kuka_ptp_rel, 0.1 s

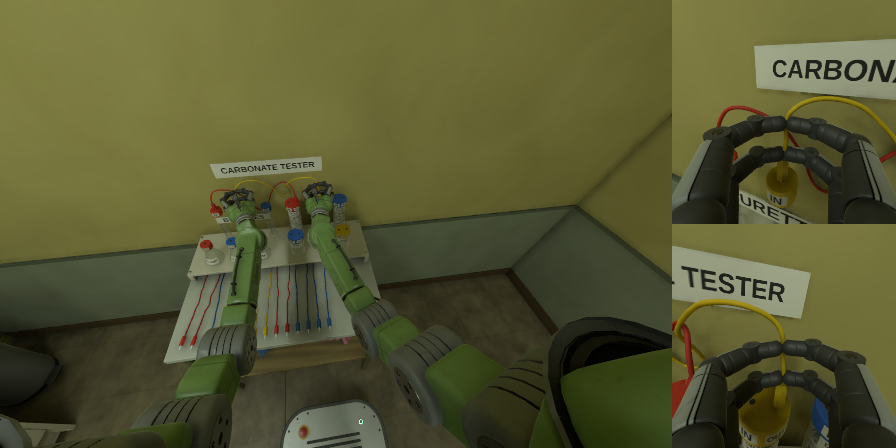R joints -20 32 0 64 98 26 -34, 820 -35 292, 100 -4 0, -4 -98 18, 0, tips 18 -8 131, 18 6 132, -18 5 131, -18 -9 131. L joints -1 17 25 53 94 25 -18, 816 275 290, 94 35 0, 35 -94 0, 0, tips 18 9 132, 18 -5 132, -18 -6 131, -18 7 131. Torso joints 739. Base. Camera 116 -9 826, 68 -9 -73, -13 -99 0

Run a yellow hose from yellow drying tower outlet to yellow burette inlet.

R: PTP_REL {A1 -0.05, A2 -0.67, A3 0.43, A4 0.61, A5 0.71, A6 0.17, A7 -0.87}
R: SET_thumb({thumb_x 0.0, thumb_y -11.5, thumb_z 5.0})
R: SET_index({index_x 0.0, index_y 15.0, index_z 8.0})
R: SET_middle({middle_x 0.0, middle_y 15.0, middle_z 8.0})
R: SET_ring({ring_x 0.0, ring_y -14.0, ring_z 7.5})
L: PTP_REL {A1 -0.11, A2 -0.59, A3 0.40, A4 0.35, A5 0.21, A6 0.15, A7 -0.33}
L: SET_thumb({thumb_x -0.1, thumb_y 11.3, thumb_z 5.1})
L: SET_index({index_x 0.0, index_y -15.0, index_z 8.5})
L: SET_middle({middle_x 0.0, middle_y -14.5, middle_z 8.0})
L: SET_ring({ring_x 0.0, ring_y 14.7, ring_z 8.0})
